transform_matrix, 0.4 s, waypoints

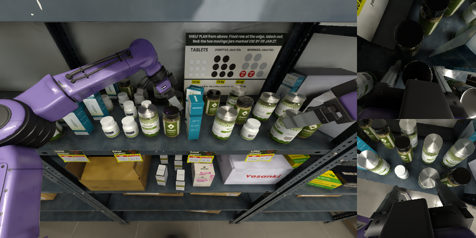R 382 -332 1352, 55 16 -82, 37 -93 7, 94. L 568 6 1283, 8 -50 -86, -99 -17 0, 77. Base. Head 0 40. Camera 136 2 1552, 77 0 -64, 0 -100 0
right matrix: 0.750 0.367 0.551 0.382 0.338 -0.928 0.158 -0.332 0.569 0.068 -0.820 1.352; gripper: 0.094
left matrix: 0.148 -0.985 0.084 0.568 -0.851 -0.170 -0.497 0.006 0.504 0.003 -0.863 1.283; gripper: 0.077
base: 0.000 0.000 0.000
head: 0.000 0.698

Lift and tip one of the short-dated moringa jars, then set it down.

right matrix: 0.761 0.168 0.627 0.452 0.174 -0.983 0.052 -0.280 0.625 0.069 -0.778 1.345; gripper: 0.087
left matrix: 0.148 -0.985 0.083 0.568 -0.851 -0.170 -0.497 0.004 0.504 0.003 -0.864 1.284
